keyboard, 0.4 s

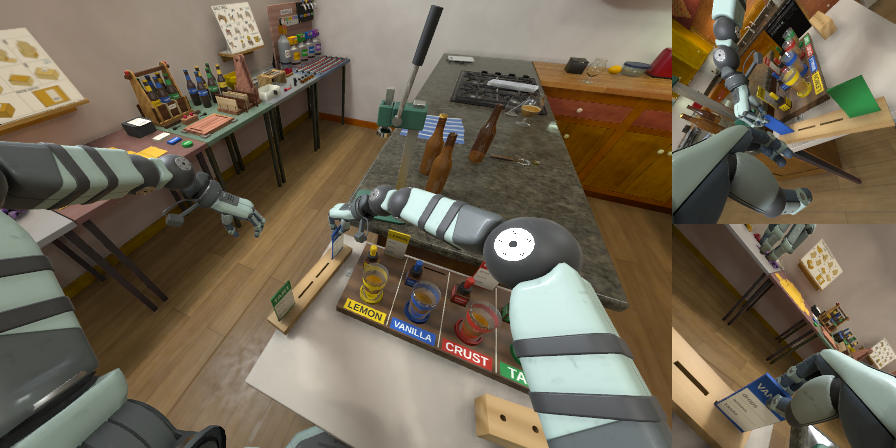R 5 517 477, -10 99 7, -81 -12 57, 0, tips 12 33 103, 20 43 106, 5 44 105, -8 34 52. L -223 453 414, 0 100 -1, -99 0 -13, 37, tips 13 -15 104, 20 -64 105, 5 -64 105, -9 -34 55. Base. Camera 641, 0 71 70, 100 0 0

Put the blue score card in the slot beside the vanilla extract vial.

R> d8 r63 s4 e2 j1 ring 0 0 -1
